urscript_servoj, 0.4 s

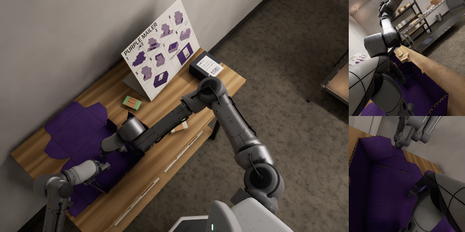R joints 69 45 -89 104 52 -35 34, 631 -33 18, 0 1 -100, 55 83 1, 52, tips 11 3 134, 16 94 135, 7 47 73, -11 45 65. L joints 47 42 -39 104 100 -71 -45, 579 72 104, -4 -24 -97, 16 96 -24, 30, tips 14 -19 122, 17 -83 124, 7 -47 80, -11 -43 72. Torso joints 783. Base. Camera 170 115 1303, 27 -33 -90, -74 -67 2
servoj([1.1960, 0.7837, -1.5563, 1.8189, 0.9108, -0.6130, 0.5852]) # right
rq_move(127) # right
set_thumb([0.011, 0.003, 0.134]) # right
set_index([0.016, 0.094, 0.135]) # right
set_middle([0.007, 0.047, 0.073]) # right
set_ring([-0.011, 0.045, 0.065]) # right
servoj([0.8170, 0.7398, -0.6795, 1.8083, 1.7491, -1.2330, -0.7934]) # left
rq_move(181) # left
set_thumb([0.014, -0.019, 0.122]) # left
set_index([0.017, -0.083, 0.124]) # left
set_middle([0.007, -0.047, 0.080]) # left
set_ring([-0.011, -0.043, 0.072]) # left
set_torso([0.783])
set_base([0.000, 0.000, 0.0000])

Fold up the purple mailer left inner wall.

servoj([1.1757, 0.7732, -1.5648, 1.7956, 0.9029, -0.5990, 0.5770]) # right
rq_move(137) # right
set_thumb([0.011, 0.007, 0.134]) # right
set_index([0.016, 0.094, 0.136]) # right
set_middle([0.007, 0.047, 0.076]) # right
set_ring([-0.011, 0.044, 0.068]) # right
servoj([0.7611, 0.8366, -0.5801, 1.7219, 1.8531, -1.2819, -0.9198]) # left
set_thumb([0.015, -0.020, 0.122]) # left
set_index([0.016, -0.083, 0.123]) # left
set_middle([0.006, -0.047, 0.080]) # left
set_torso([0.782])
